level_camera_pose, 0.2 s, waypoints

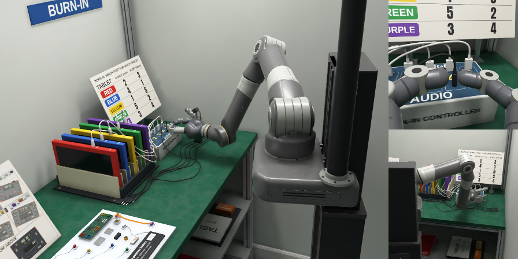R -140 734 1691, -81 2 58, 58 3 81, 9, tips 0 -17 158, 30 110 168, 0 15 161, -30 110 168. Base. Camera 854, -2 41 91, 100 6 0
R465684673419502558558503581009t500500500i500500500m500500500r500500500 B500500500

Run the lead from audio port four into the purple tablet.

R469682666418520554557511582008t500501500i500513490r500513490
